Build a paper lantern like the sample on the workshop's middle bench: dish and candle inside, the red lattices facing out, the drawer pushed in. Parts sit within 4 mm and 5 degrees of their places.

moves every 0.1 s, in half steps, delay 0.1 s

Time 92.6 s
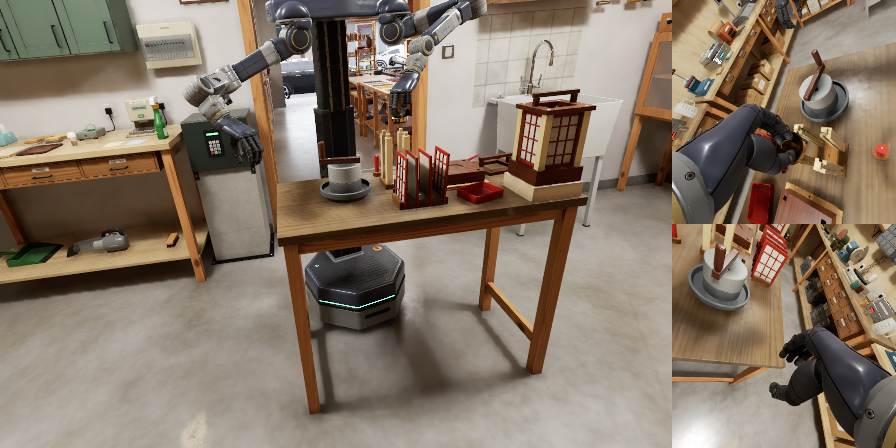C526 R430575532500600500596500471043t515518624i521576625m504577625r488577622l473579609e401522612 L561560592500600500563500578015t515469624i524440625m506438625r490458556l478458551e635479660

L610496497500480500500e515514580
L608502497500480500500
L606512499500480498500
L598526499500480498500
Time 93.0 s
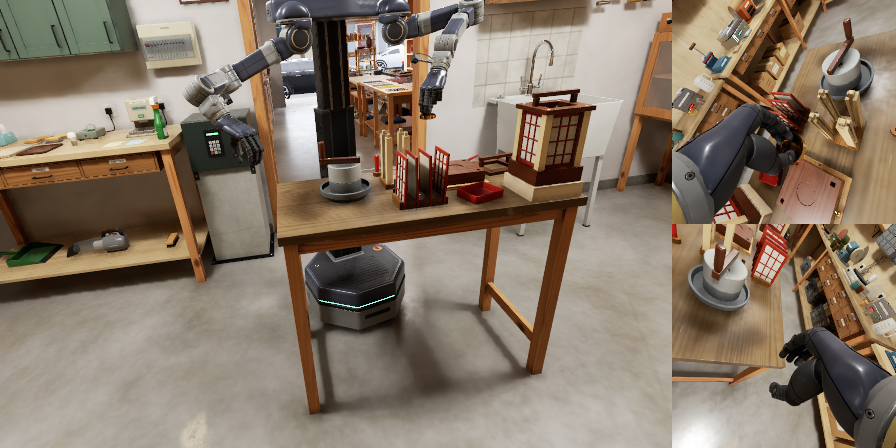C526 R430575532500600500596500471043t515518624i521576625m504577625r488577622l473579609e401522612 L585560591499600500550501586015t515469624i524440625m506438625r490458556l478458551e637483677

L586544499500484500500e502534526
L570562499500486500500
L552576499500490498500
L534582500500494498500
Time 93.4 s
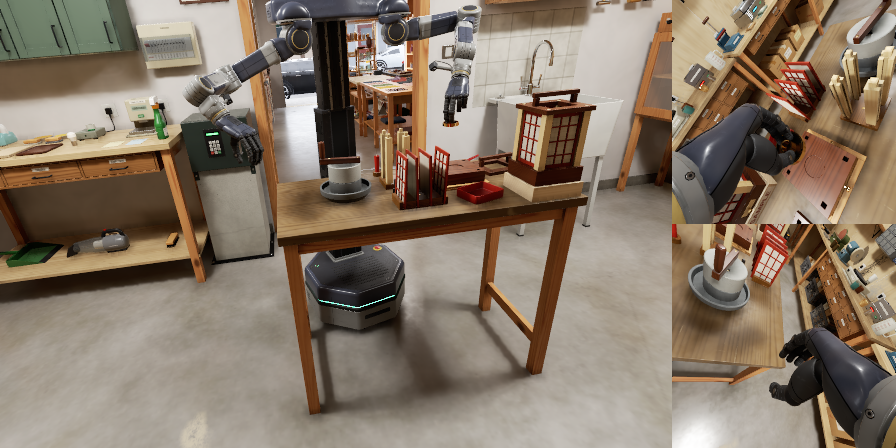C526 R430575532500600500596500471043t515518624i521576625m504577625r488577622l473579609e401522612 L603572590499600500539500592015t515469624i524440625m506438625r490458556l478458551e638493682

L518586502e498554488
L508586502500498500500t501487496i498508497r500499499e496552484
L504586502e492558482
L502578502e492552490
